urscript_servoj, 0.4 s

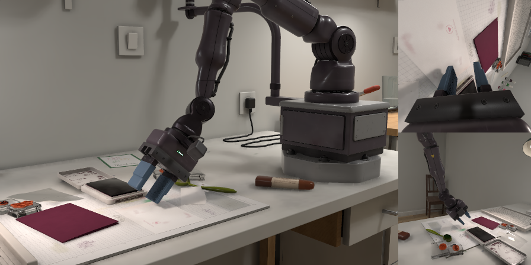R joints 14 59 14 102 18 -23 64, 518 -30 784, 66 -5 -75, 74 -6 67, 37. Camera 915 628 1012, -61 -77 -16, -78 62 -1
servoj([0.2505, 1.0278, 0.2408, 1.7788, 0.3117, -0.4029, 1.1130])
rq_move(156)

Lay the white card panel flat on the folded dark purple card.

servoj([0.2564, 1.0637, 0.2450, 1.7597, 0.2974, -0.4188, 1.1136])
